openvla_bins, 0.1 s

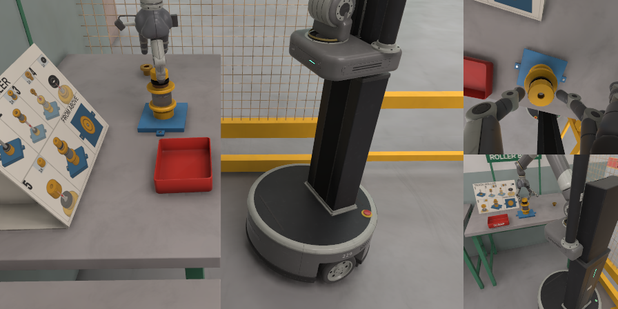R -213 -250 1122, -1 81 59, -26 -57 78, 60, tips 0 -43 176, 30 124 157, 0 41 178, -30 122 159. Camera 1490, 1 -81 -59

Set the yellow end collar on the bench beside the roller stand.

128 128 128 127 161 152 103 128 128 128 128 128 128 128 128 128 128 128 128
